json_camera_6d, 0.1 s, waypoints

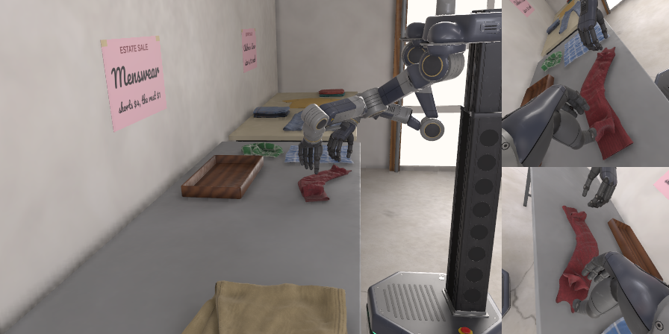R 380 -43 1856, 3 96 28, -79 20 -58, 48, tips 15 15 125, 21 78 126, 4 78 125, -13 79 122, -27 80 110. L 228 4 1601, 5 95 30, 0 31 -95, 36, tips 15 -23 124, 21 -74 125, 4 -74 125, -13 -72 122, -28 -74 109. Base. Camera 1357, -5 -95 -30
{"right": {"position": [0.380, -0.043, 1.856], "rotation": [0.614, 0.206, -0.762, -0.789, 0.199, -0.582], "gripper": 0.048, "thumb": [0.015, 0.015, 0.125], "index": [0.021, 0.078, 0.126], "middle": [0.004, 0.078, 0.125], "ring": [-0.013, 0.079, 0.122], "little": [-0.027, 0.080, 0.110]}, "left": {"position": [0.228, 0.004, 1.601], "rotation": [0.999, -0.051, -0.015, 0.002, 0.305, -0.952], "gripper": 0.036, "thumb": [0.015, -0.023, 0.124], "index": [0.021, -0.074, 0.125], "middle": [0.004, -0.074, 0.125], "ring": [-0.013, -0.072, 0.122], "little": [-0.028, -0.074, 0.109]}, "base": [0.000, 0.000, 0.000]}

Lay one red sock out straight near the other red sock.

{"right": {"position": [0.372, -0.029, 1.851], "rotation": [0.619, 0.206, -0.758, -0.785, 0.194, -0.589], "gripper": 0.048, "thumb": [0.015, 0.015, 0.125], "index": [0.021, 0.077, 0.126], "middle": [0.004, 0.077, 0.125], "ring": [-0.013, 0.079, 0.122], "little": [-0.027, 0.080, 0.110]}, "left": {"position": [0.226, 0.025, 1.616], "rotation": [0.999, -0.052, -0.014, 0.002, 0.301, -0.954], "gripper": 0.031, "thumb": [0.015, -0.024, 0.124], "index": [0.021, -0.072, 0.125], "middle": [0.004, -0.072, 0.124], "ring": [-0.013, -0.072, 0.122], "little": [-0.028, -0.073, 0.109]}, "base": [0.000, 0.000, 0.000]}
